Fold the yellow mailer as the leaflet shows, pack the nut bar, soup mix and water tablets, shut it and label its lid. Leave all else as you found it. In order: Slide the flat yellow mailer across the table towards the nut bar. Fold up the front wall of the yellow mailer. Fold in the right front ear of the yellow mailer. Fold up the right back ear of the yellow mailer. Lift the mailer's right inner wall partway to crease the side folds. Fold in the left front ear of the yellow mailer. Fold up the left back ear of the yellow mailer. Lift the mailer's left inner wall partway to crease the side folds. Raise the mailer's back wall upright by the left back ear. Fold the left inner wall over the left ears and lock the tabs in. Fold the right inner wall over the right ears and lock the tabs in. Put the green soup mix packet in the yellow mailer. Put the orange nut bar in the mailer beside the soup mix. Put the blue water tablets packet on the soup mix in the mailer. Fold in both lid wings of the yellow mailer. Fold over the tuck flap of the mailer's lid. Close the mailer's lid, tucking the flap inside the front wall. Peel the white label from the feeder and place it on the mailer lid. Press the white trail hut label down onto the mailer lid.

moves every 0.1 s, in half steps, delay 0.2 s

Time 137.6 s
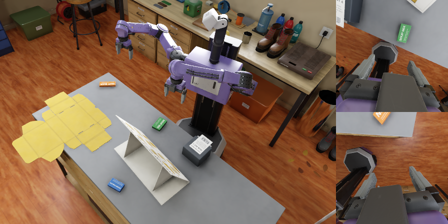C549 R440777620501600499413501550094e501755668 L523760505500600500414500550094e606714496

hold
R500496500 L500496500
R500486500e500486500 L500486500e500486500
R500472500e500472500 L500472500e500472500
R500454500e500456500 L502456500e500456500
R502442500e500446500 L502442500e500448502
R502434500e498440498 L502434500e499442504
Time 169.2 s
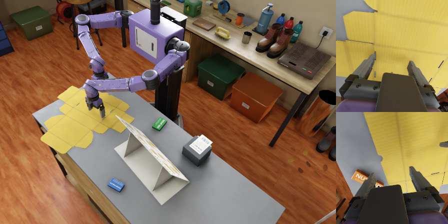C549 R406801558498600497444496417094e374726634 L406806512500600500417500555094e489736515

hold
hold
R496508499500498500500 L492512497500496500500
R492518497 L487524494500492500500
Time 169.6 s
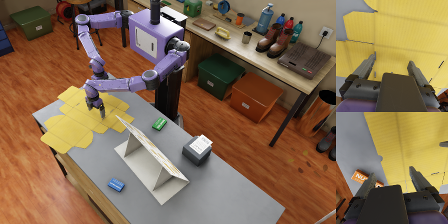C549 R406801558498600497444496417094e374726634 L407806512500600500417500555094e489736515

R486524496500496500500e500522502 L487534494e484510516
R484526496500496500500 L490534497e488520514
R484526498500496500500 L496532499e490524511
R486524498500496500500 L500528500
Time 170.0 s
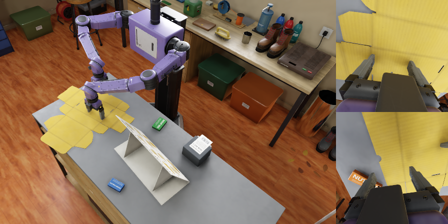C549 R405805558498600497446496416094e374729634 L405811511500600500415500552094e487738517

R490520499 L502528502
hold
hold
hold
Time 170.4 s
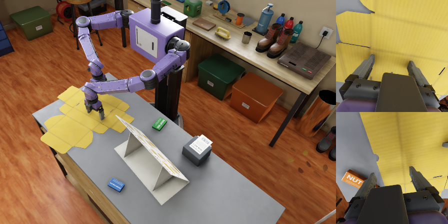C549 R403808558498600497447496415094e374731634 L404811511499600499415500552094e486740518

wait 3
R497502493
R495502493
R495502493
hold
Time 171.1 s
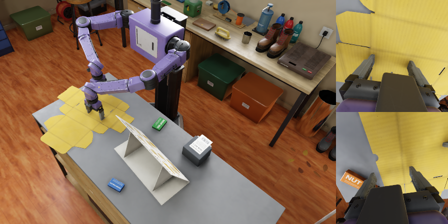C549 R403808557498600497447496415094e374731634 L404811511499600499415500552094e486740518

hold
R495518495
R495530495500498500500
R491532491
R490520486e503514494
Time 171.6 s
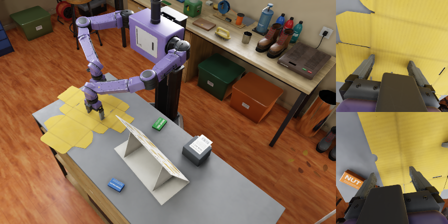C549 R403809557498600497447496415094e375731634 L404811511499600499415500552094e486740518

R488508482e503512494
R487504480
R488498482498502502500
R490492484
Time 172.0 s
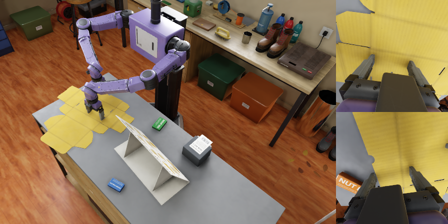C549 R402812556498600497448497414094e375733633 L404811511499600499415500552094e486740518

R490484484493502503500
R492476485491500505500
R492470483489500505500
R490466482487502506500
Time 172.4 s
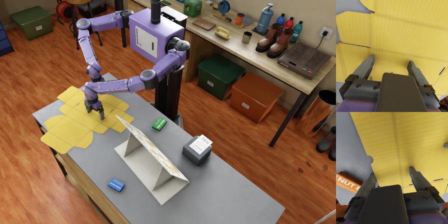C549 R401811556498600497448497415094e375733633 L404811511499600499415500552094e486740518

R491466480489502505500
R491468480489502505500
R497480492492502503500
R505500505e496504516
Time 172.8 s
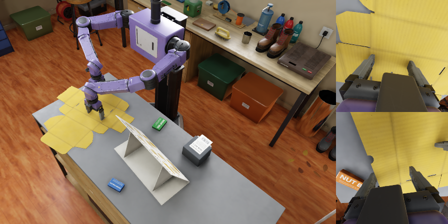C549 R401805555495600492449491415094e374729634 L404811511499600499414500552094e486740518

R508528511e496520516 L502528502
R508550513
R500546502
R492522489495500503500
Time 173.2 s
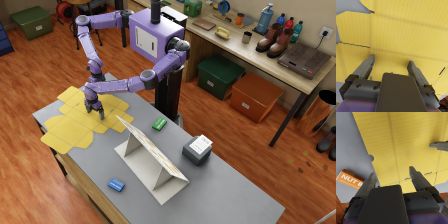C549 R402805556493599489449488415094e374731636 L404811511499600499414500552094e486740518

R490488482487500508500
R490460484476500515500
R488438482465500521500
R485430478460500525500e490480541 Le504512501
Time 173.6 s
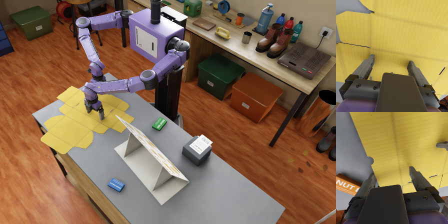C549 R401808555491599486449483416094e373731638 L404811511499600499414500552094e486740518

R480430469458500524500e491486535
R475438460460500523500e494494527
R467450447469500518500e497494508
R460468438478502513463e502498488
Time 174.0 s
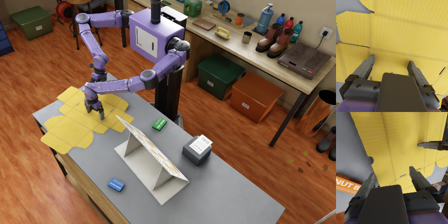C549 R400799554480593468452463421094e372729643 L404811511499600499414500552094e486740518

R459494435e505506477
R462520440493502503460e506514473
R469544451498500502471e509526469
R475558462e508530475
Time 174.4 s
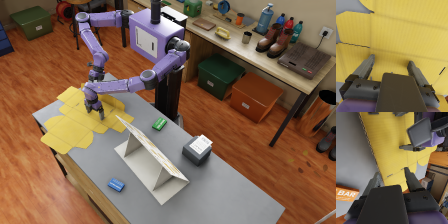C549 R395793545473585456456448427045e372729641 L404811511499600499414500552094e486740518

R485550476
R494530489
R505492511
R516464529
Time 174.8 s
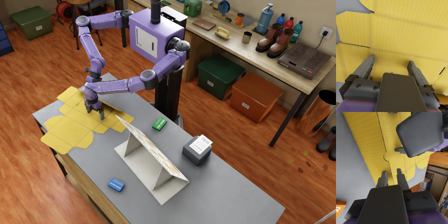C549 R391800539472585455456447428028e373732638 L404811511499600499414500552094e486740518

R522440544500500498500
R521432553501502496492e491466545
R504448567506510487500e489470561
R485474579513518478487e490480571
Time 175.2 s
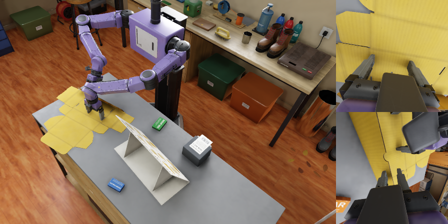C549 R394793544472585454456447428028e372728643 L404811511499600499414500552094e486740518

R469494589518524470500e493490578
R462504594519528466495
R460506595519528464500
R460506595519528464493
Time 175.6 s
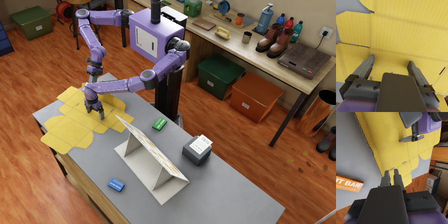C549 R393788555477589461446455429014e371726652 L404811511499600499414500552094e486740518

R460506593521528465500
R463506588519526466500
R473504563516518474500
R483504536
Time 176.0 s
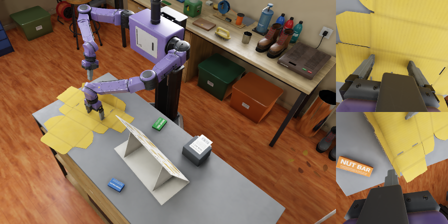C549 R386789573492596474426476437000e372725669 L404811511499600499414500552094e486740518

R492504511505504493500
R496504501502502498500
hold
hold
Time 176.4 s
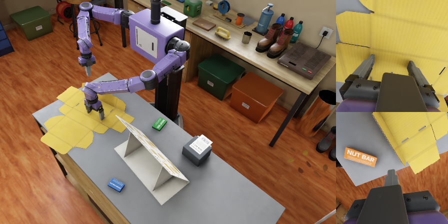C549 R384789579499598479421486441000e372725673 L404811511499600499414500552094e486740518

hold
R493534491497508495500
R490566484493514491500e500528500 Le502514502
R485588478490520488500e499536494
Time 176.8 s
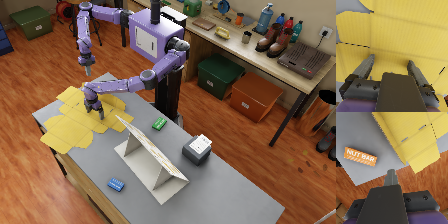C549 R384789579499598479420486441000e372725673 L404811511499600499414500552094e486740518

R480582473488522486500e499536492
R471550460490524488500
R465516448492526487500
R462492440492530485500
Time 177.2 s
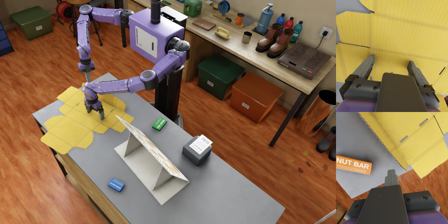C549 R381803576503596473413489452000e372730671 L404811511499600499414500552094e486740518

R462484440492534483500
R469482437491538480500
R477482434491540480500
R492484432489540478500e497504461
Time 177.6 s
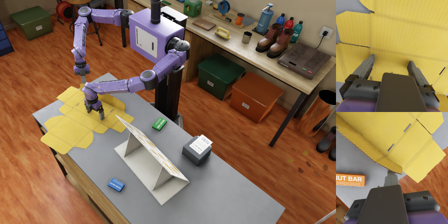C549 R376801566506595468405496469000e371730665 L404811511499600499414500552094e486740518

R505486434489540480500e499508467
R523494437489540478500
R537498441491540480500
R550504449491540478500
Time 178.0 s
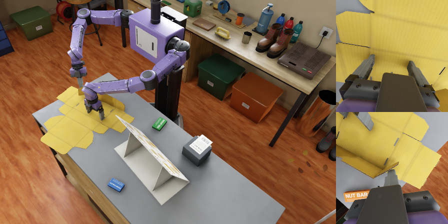C549 R375798557509592462401505489000e371730660 L404811511499600499414500552094e486740518

R554508459491540478500
R558512474489540478500
R561514486489540478500
R563518501489540478500e500510516
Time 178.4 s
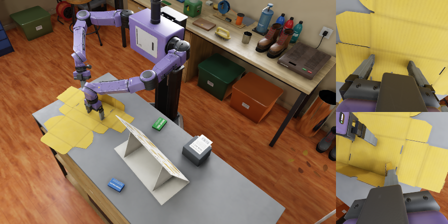C549 R384798549509588454403518515000e371731655 L404811511499600499414500552094e486740518

R561522511491538480500e501516518 Le498508502
R543518510494528485500
R520508505
R490484499
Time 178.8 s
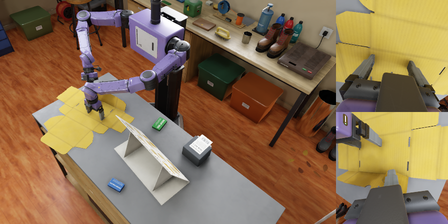C549 R395801550508585447410529533000e371733657 L404811511500600499414500552094e486740518

R470460498
R457436506
R454424512502500500510
R451430505504502503500
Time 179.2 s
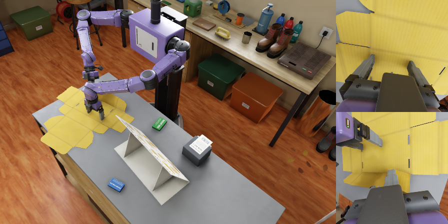C549 R392796551508584447412531535000e371730660 L404811511499600499414500552094e486740518

R445446490508504503522e499482494
R431474460515506508500
R421496434519508509522
R415510417523508511500
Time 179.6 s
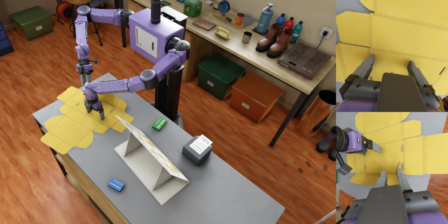C549 R385786551506585448412529537032e371727662 L404811511499600499414500552094e486740518

R414516413522508513521e515496383
R412516413524510516500e524500374
R413520415524510516519
R417524417522510513500
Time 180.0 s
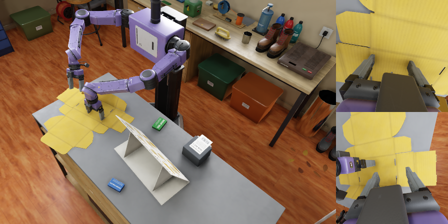C549 R372787539499591459412518544075e371725647 L404811511499600499414500552094e486739518

R428536427518508513500
R447554448513506510500
R468574469e530540446
R484588486e518546472
